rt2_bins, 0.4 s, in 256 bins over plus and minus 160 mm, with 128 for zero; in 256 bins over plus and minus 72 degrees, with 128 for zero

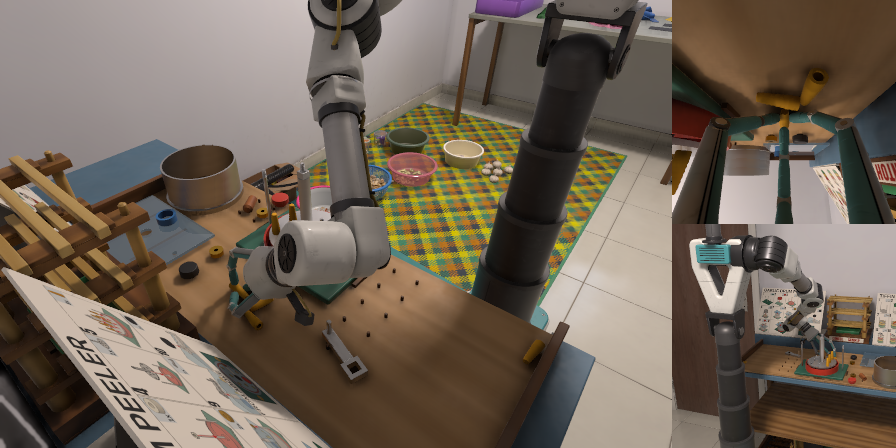R 582 -309 28, -4 -71 -70, 85 -40 35, 14, tips 0 -13 199, 12 8 200, -11 7 199. Base. Camera 866 172 567, -60 -53 -60, -65 76 -2

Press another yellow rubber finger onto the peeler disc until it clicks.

0 128 128 128 128 128 128 255 128 136 125 118 122 124 139 122 124 128 128 128
